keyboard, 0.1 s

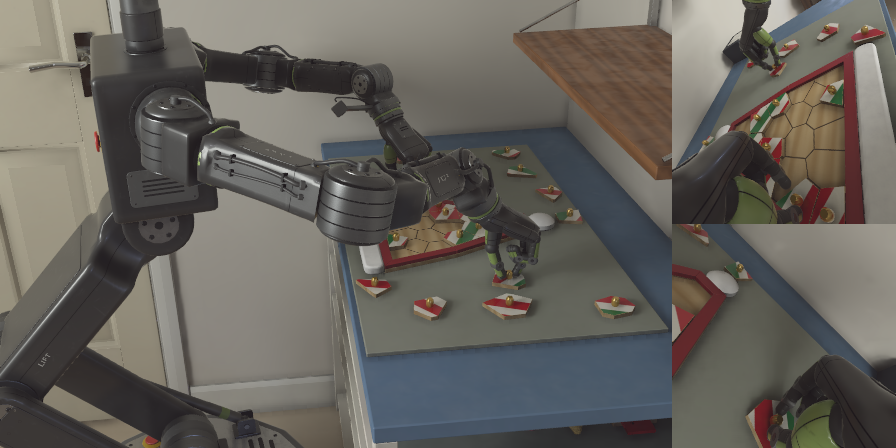R 258 726 1273, 0 100 0, 97 0 25, 3, tips 15 34 124, 16 60 126, 6 44 74, -10 40 66, -21 39 60. L 104 707 1570, 0 100 0, -63 0 77, 10, tips 15 -29 124, 15 -63 126, 7 -45 64, -10 -42 57, -22 -41 51. Base. Camera 757, -2 44 90, 100 4 0

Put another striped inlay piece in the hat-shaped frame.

R> r1 x2 L> r6 w4 q2 z2 thumb 0 -2 0 middle 0 0 2 little 0 0 2
